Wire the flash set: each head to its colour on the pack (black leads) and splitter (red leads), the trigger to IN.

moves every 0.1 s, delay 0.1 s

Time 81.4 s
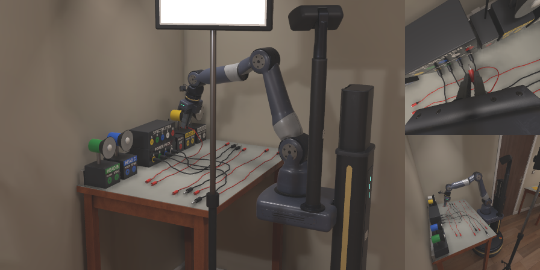C514 R479657889474595518557500582010e561575833

R475518470500490500500
R478523492500496500500
R482518505
R485509508
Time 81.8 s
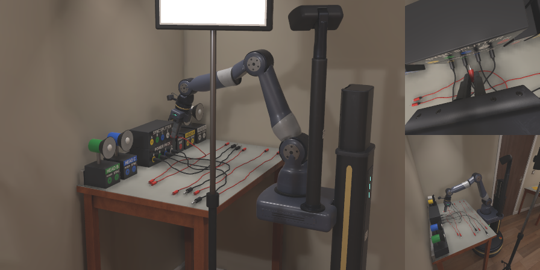C514 R468665878473595514546500589010e555577831

R492502505
R498500502500500501500
R501499500
hold
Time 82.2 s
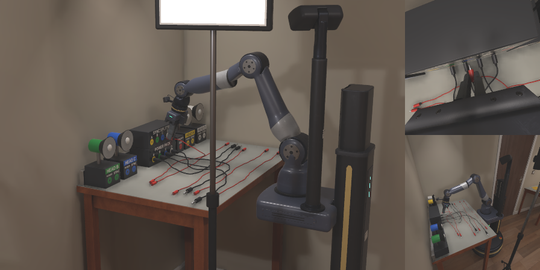C514 R465667880472595514546500589010e550580833

hold
hold
R502500501
hold
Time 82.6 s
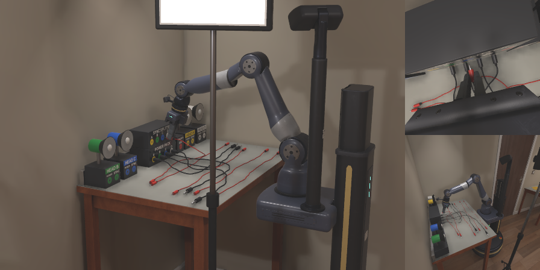C514 R465666880472595514546500589010e551580833

hold
hold
R498499501
R496499503
R495499504
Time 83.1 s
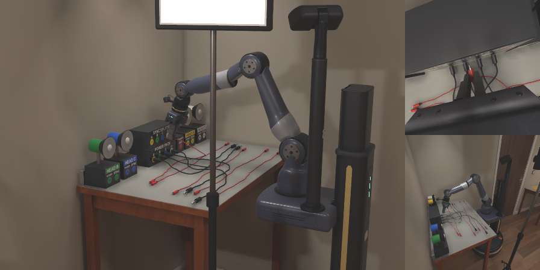C514 R465667881472595514546500589010e550580833

R494499504
R492499504
R490499506
R489499507
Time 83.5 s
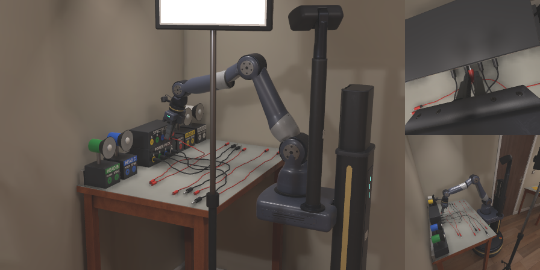C514 R462667882473595514545500589010e548582835

R488499507
R488500507
R493499505
R497499503
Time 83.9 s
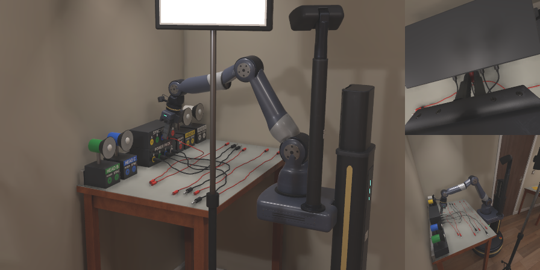C514 R460667883475596513546500589010e545584836

R502499500
R503499500
hold
hold
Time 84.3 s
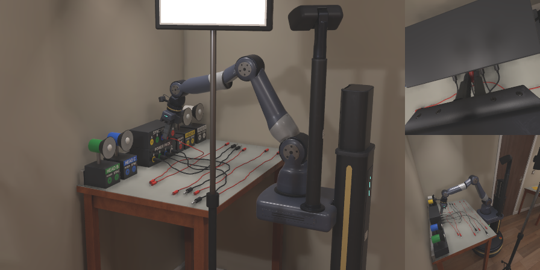C514 R460667883472595514546500589010e546583835

R502499500500500500510
R502499500500500500507
hold
hold
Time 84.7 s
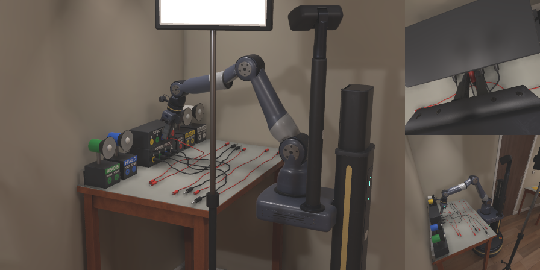C514 R460667883472595514546500589017e547583835

R501498499500500500511
R501493495
R501488489
R500488481500498500500
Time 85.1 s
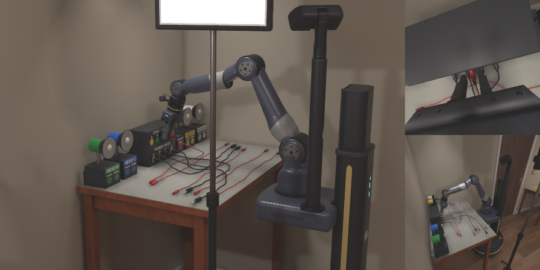C514 R460665882472595514546500589028e547582835

R499492473500495500500
R498498470500489500500
R496500469500483501500
R496502469499478501500
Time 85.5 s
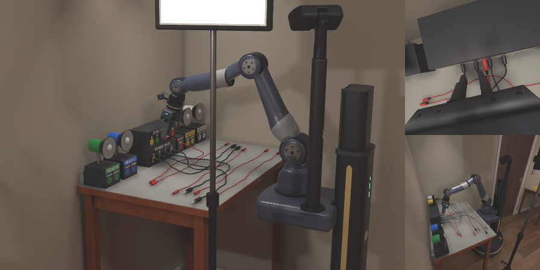C514 R460662872471595512538500593028e550580830

R496504468499474501500
R496505469500474501500
R496505469500474501500
R497505469499474501500
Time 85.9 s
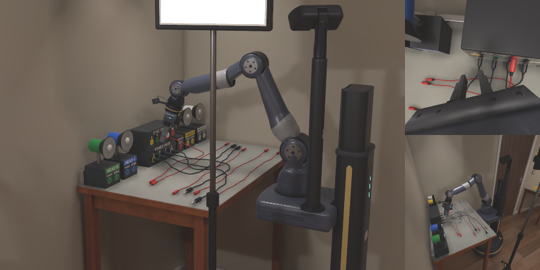C514 R458664860468595501507501600028e550579827

R497506469499474501500
R497507469499474501500
R497508470499474501500
R497508470499473501500
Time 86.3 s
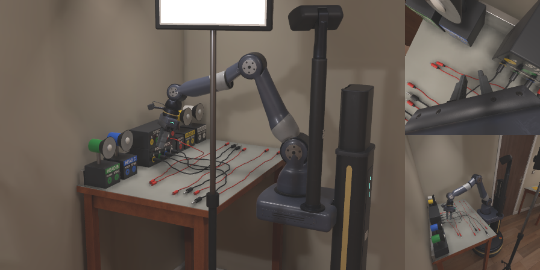C514 R455667844469594486463501593028e548580826

R497508470499473502500
R498508471499474502500
R498510471500475501500
R498511472500475501500
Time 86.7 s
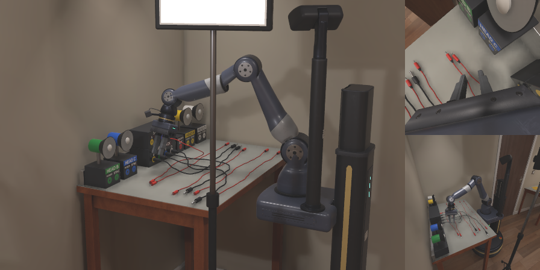C514 R454671831475593473429501570028e543582824

R498513473499475501500
R498515476499480501500
R499517478500485501500
R500518483500491501500
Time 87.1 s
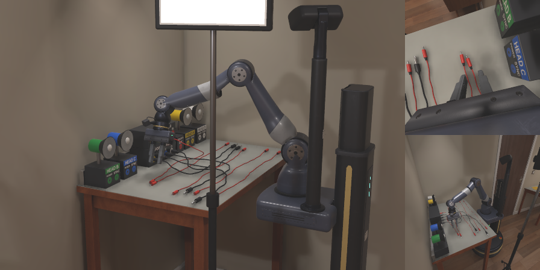C514 R452677819485593466409501541028e536587822

R500516491
R500510496
hold
R501499500500500500500
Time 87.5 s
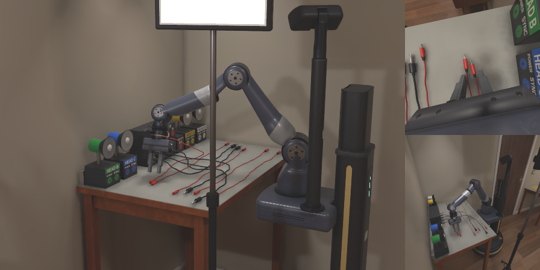C514 R452684814488593465406500533028e533589821

hold
R501500501500500500491
R499505502500501500500
R498510502
R499514501500501500500
